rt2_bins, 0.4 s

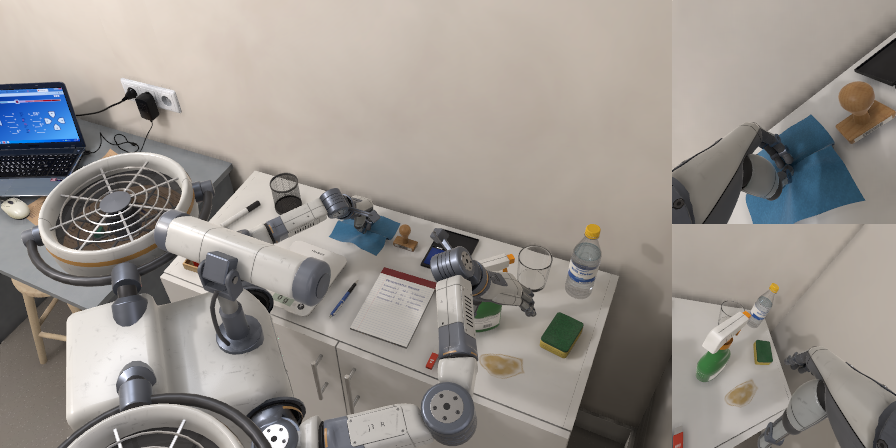R 531 8 232, 0 0 -100, 100 0 0, 96, tips 15 -12 123, 21 106 124, 4 106 125, -13 107 122, -28 104 102. L 416 539 12, 3 4 -100, -71 -71 -4, 2, tips 16 -41 121, 23 -57 123, 6 -59 123, -10 -40 58, -21 -40 53. Camera 95 -703 1303, 14 70 -70, 95 -29 -10

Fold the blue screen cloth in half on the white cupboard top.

0 128 128 128 128 128 128 0 128 128 128 128 128 128 128 128 128 128 128 128 128 128 128 128 128 129 128 130 128 221 128 133 129 129 126 128 128 126 129 128 128 130 128 128 129
